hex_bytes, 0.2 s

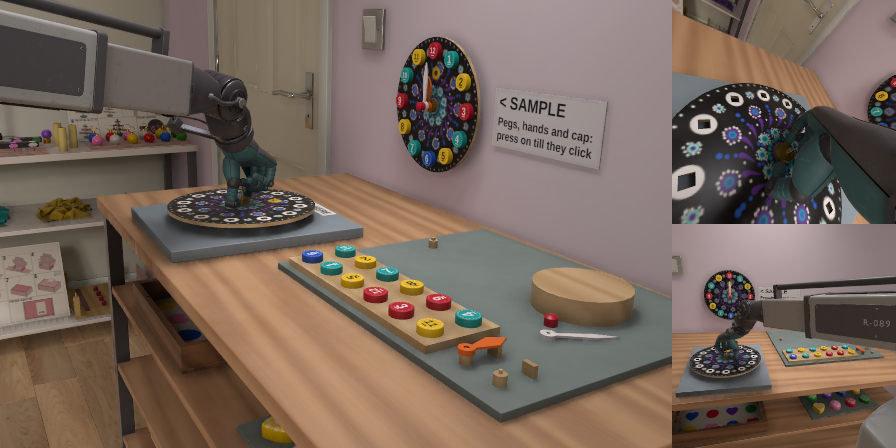R -158 309 1187, 0 100 -2, 32 2 95, 11, tips 17 25 104, 19 70 105, 7 32 70, -7 28 65, -17 31 57. Base. Camera 350, 1 27 96, 100 -2 0

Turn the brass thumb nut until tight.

80480D8027FC8002FDDF680080080080480C804800800800800800800800800800800800800
